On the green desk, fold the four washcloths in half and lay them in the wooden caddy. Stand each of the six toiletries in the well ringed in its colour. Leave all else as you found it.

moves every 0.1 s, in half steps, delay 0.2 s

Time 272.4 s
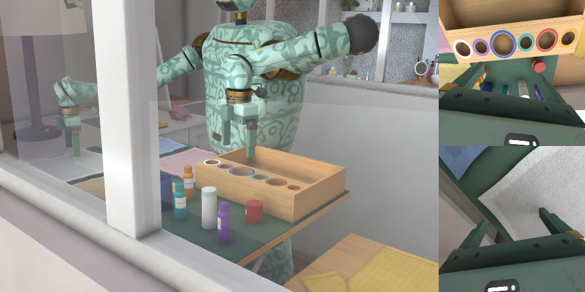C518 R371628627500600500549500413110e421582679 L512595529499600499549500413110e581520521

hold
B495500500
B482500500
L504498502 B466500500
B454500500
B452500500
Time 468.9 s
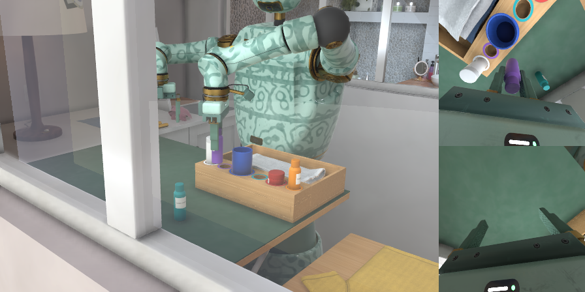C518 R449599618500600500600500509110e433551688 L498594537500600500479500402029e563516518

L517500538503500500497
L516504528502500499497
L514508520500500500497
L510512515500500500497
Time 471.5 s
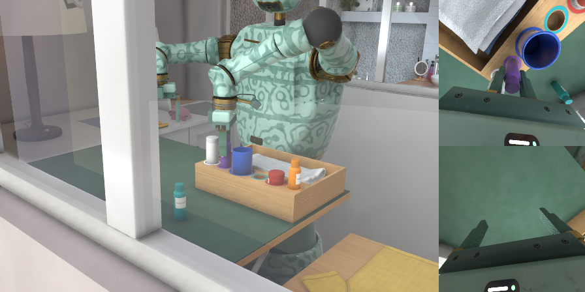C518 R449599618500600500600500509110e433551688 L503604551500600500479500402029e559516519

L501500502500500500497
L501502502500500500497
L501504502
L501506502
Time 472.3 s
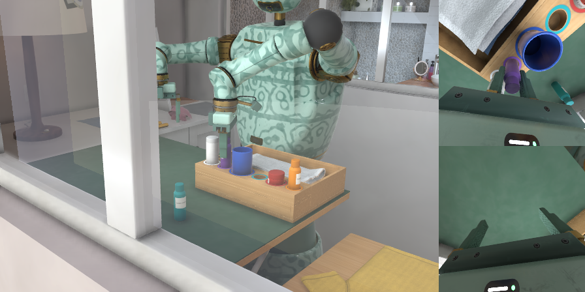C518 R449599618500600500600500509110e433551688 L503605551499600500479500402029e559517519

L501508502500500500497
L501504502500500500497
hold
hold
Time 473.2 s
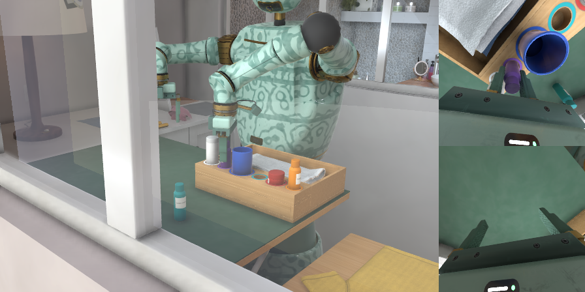C518 R449599618500600500600500509110e433551688 L503608551499600500479500402030e558519518

L501500502
hold
L501494502
L500486500
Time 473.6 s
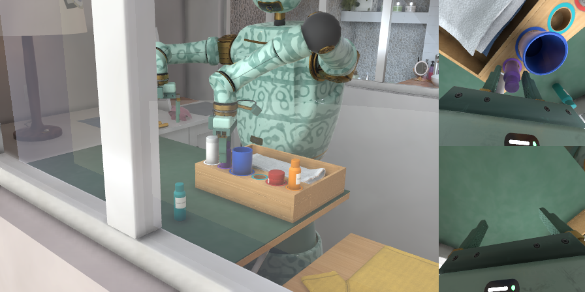C518 R449599618500600500600500509110e433551688 L504608551499600500479500402044e559519518

L500480500
L500476500
L500468500
L501464502
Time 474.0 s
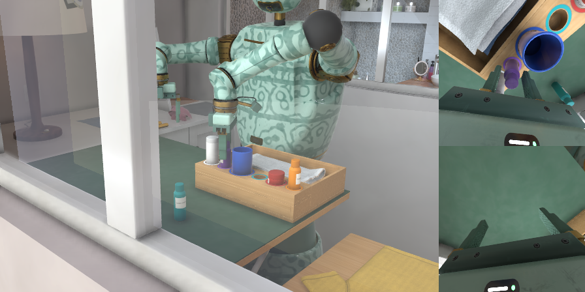C518 R449599618500600500600500509110e433551688 L504605551499600500479500402044e559518518

L500462500
L500464500
L500470500
L500476500
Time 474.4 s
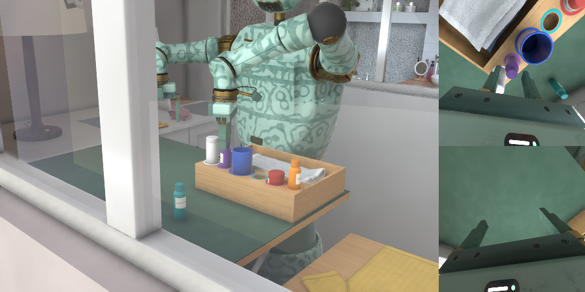C518 R449599618500600500600500509110e433551688 L503597551499600500479500402044e561514519

L500484500
hold
hold
hold
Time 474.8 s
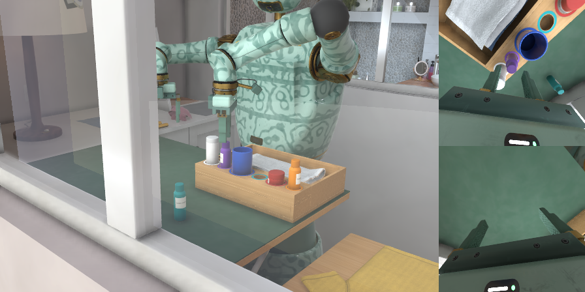C518 R449599618500600500600500509110e433551688 L503593551499600500479500402044e563511520

L494494490
L485488476500502500500
L476488463500506500500
L470494452500506500500
L465500443500506500500
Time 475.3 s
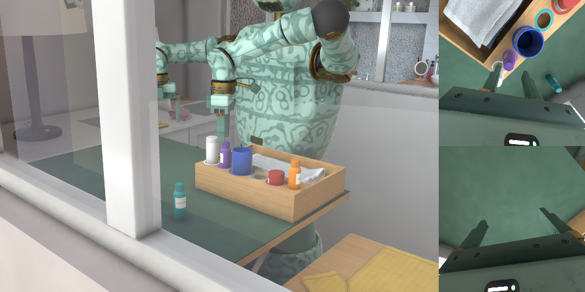C518 R449599618500600500600500509110e433551688 L502592548499600500479500402044e563511520

L461506439500508500503
L456510432500510500500
L453514429498510501500
L456518430498510501500
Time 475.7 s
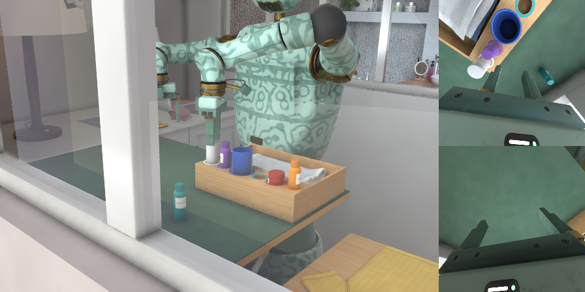C518 R449599618500600500600500509110e433551688 L494592537500600501474501404044e561516519

L457522431498510501500e469534503
L460522437498510501500e464528507
L462524443498508501500e464532510
L466528448498508501500
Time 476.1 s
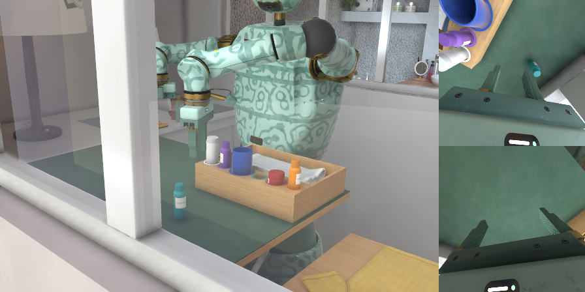C518 R449599618500600500600500509110e433551688 L485595522500600501466501406047e555523518

L469532451498506501500
L475532461498506501500
L482532476
L492532488
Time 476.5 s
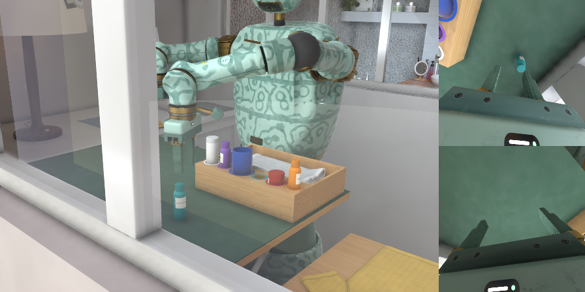C518 R449599618500600500600500509110e433551688 L478601510501600501461501408047e547531521

L497534497
L500536500
L501536502
L500536500
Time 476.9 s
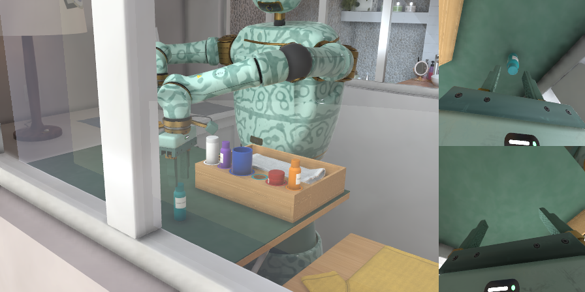C518 R449599618500600500600500509110e433551688 L475608507500600501460501408047e544537522

L501536502
L501532502
L501528502
L500522500
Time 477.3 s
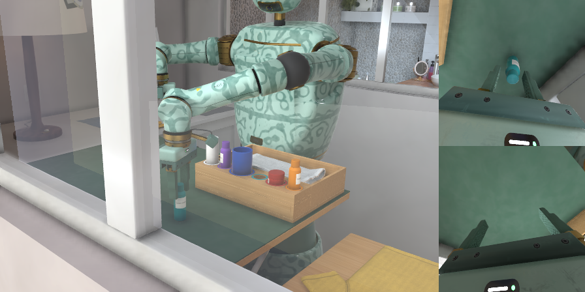C518 R449599618500600500600500509110e433551688 L475616506500600500460500408047e543542522

L498516501
L500506500
hold
hold
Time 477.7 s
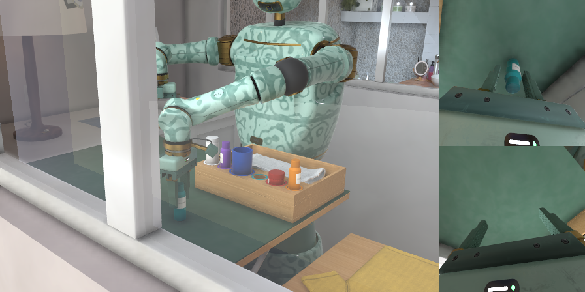C518 R449599618500600500600500509110e433551688 L475622507500600500460500409047e542545523

hold
L501500502500500500497
L501500502500500500497
L501498502500500500497
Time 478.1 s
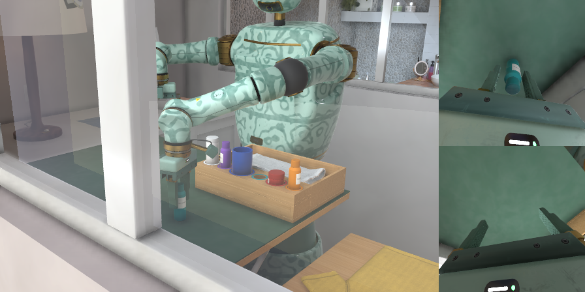C518 R449599618500600500600500509110e433551688 L475622506500600500460500409046e542546523

hold
L500498500500500500497
hold
L501500502500500500497
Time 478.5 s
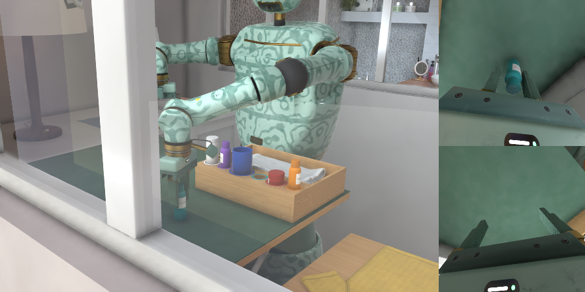C518 R449599618500600500600500509110e433551688 L475622507500600500460500409038e542546523

hold
L500498500500500500497
L500498500
L501500502500500500497
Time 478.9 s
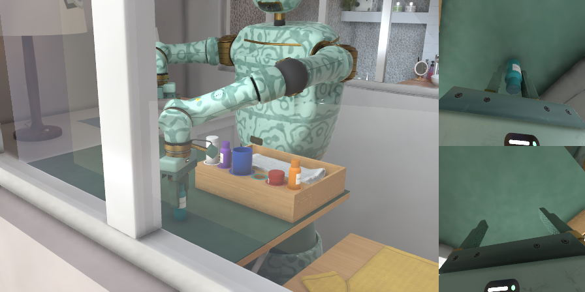C518 R449599618500600500600500509110e433551688 L475622507500600500460500408032e542546523

hold
L501500502500500500497
hold
L500500500500500500497
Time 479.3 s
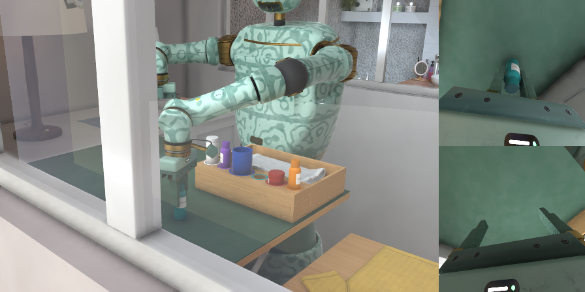C518 R449599618500600500600500509110e433551688 L475622507500600500460500409029e542546523

L500500500500500500497
L502500499500500500497
L502500499500500500497
L500500500500500500497
L500500500500500500497
L501500502500500500497
L501500502500500500497
hold
L501496502
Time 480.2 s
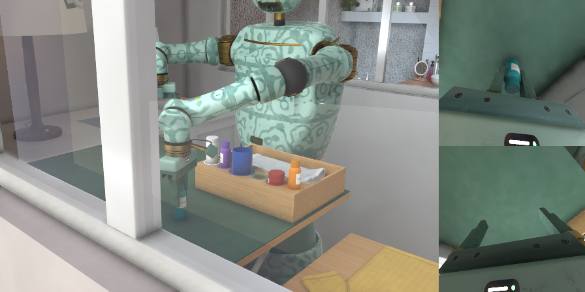C518 R449599618500600500600500509110e433551688 L475622507500600500460500408029e542546523

L501488502500500500497
L502478499e500480500
L502470499500500500497
L501466502500500500497
L503464503500500500497
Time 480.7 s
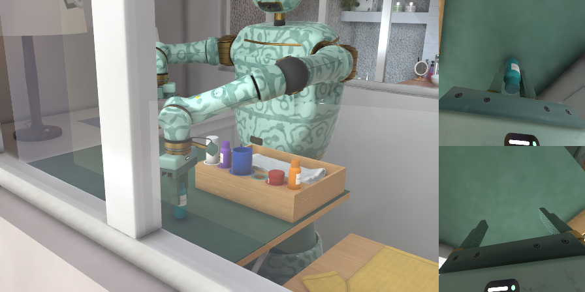C518 R449599618500600500600500509110e433551688 L475620506500600500460500408029e542544523

L508464504500500500497
L517464504500500500497
L529462507500500500497
L542460509500500500497
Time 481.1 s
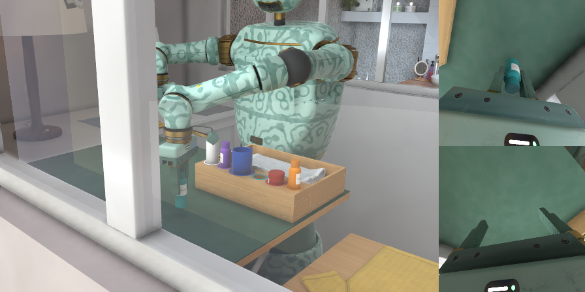C518 R449599618500600500600500509110e433551688 L476613507500600500460500408029e544539522

L552462511500500500497
L557466512500500500497
L560472515502500499497
L565476518502500499497e561470482
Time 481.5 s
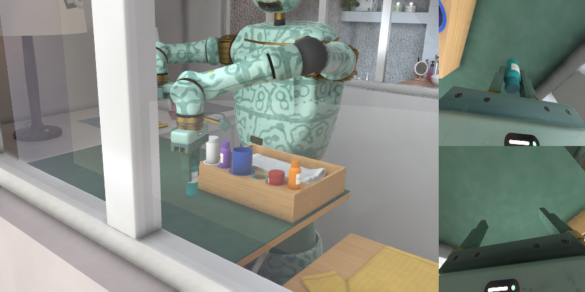C518 R449599618500600500600500509110e433551688 L484605509500600500460499408029e554532517

L569480520e565470487
L573482522502500499497
L573486525502500499497
L567490527
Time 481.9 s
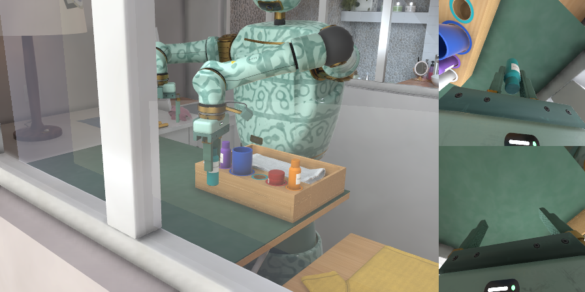C518 R449599618500600500600500509110e433551688 L497600512499600500460499408029e567525513

L563494531500500500497
L557498533500500497497
L551500535500500497497
L545500535
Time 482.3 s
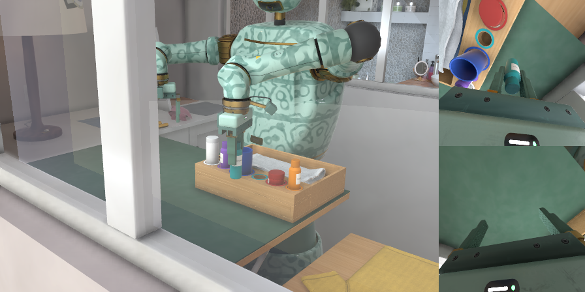C518 R449599618500600500600500509110e433551688 L511598517499600500460499408029e581523511

L540502532
L532502528
L525504523
L518504519
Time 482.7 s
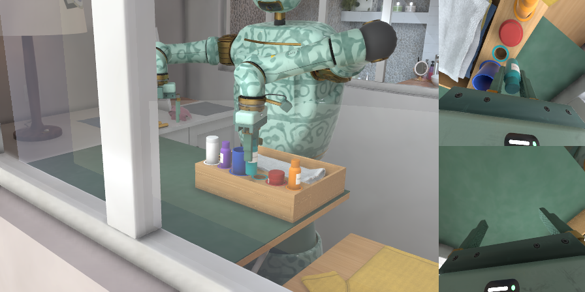C518 R449599618500600500600500509110e433551688 L521598525500600500460500408029e589523511

L513506515
L512510514e507516496
L509510511e509520495
L506508508
